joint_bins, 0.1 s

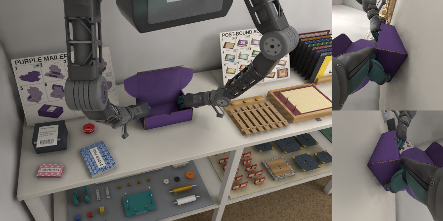R joints -49 13 -13 81 -30 32 -33, 117 -163 24, 68 -5 -73, 27 95 19, 5, tips 13 40 122, 21 58 123, 4 62 124, -13 65 121. L joints -37 16 -26 81 -56 29 -11, 153 61 25, 65 -23 -73, 9 97 -22, 9, tips 11 -37 120, 20 -56 121, 4 -65 123, -12 -65 121. Torso joints 763. Base. Camera -752 426 908, 66 -36 -66, -46 -89 3

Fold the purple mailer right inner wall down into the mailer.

128 128 128 128 128 128 128 0 128 128 128 128 128 128 128 128 128 128 128 128 128 127 129 127 128 128 126 0 128 128 128 128 128 128 128 128 128 128 128 128 128 128 128 128
